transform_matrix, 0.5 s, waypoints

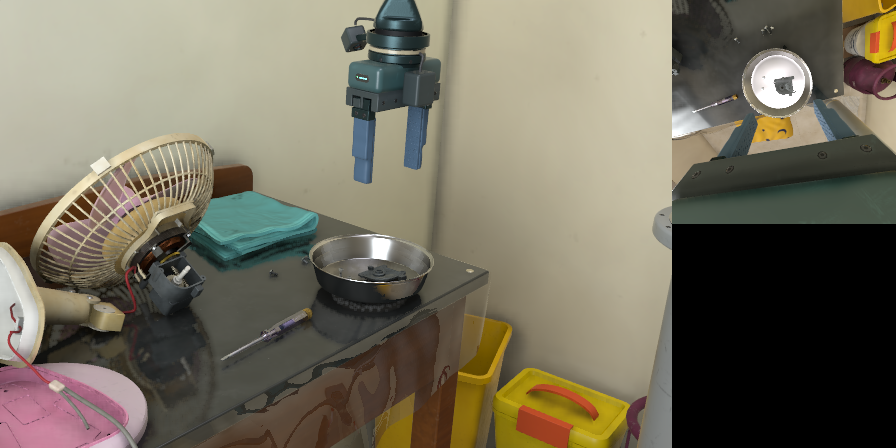R 398 -62 156, 1 0 -100, -74 -68 0, 80. Camera 537 856 426, -8 -93 -35, -100 7 4
matrix: 0.678 -0.735 0.005 0.398 -0.735 -0.678 -0.001 -0.062 0.004 -0.003 -1.000 0.156; gripper: 0.080

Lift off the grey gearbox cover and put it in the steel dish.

matrix: 0.678 -0.735 0.003 0.398 -0.735 -0.678 -0.001 -0.062 0.003 -0.002 -1.000 0.179
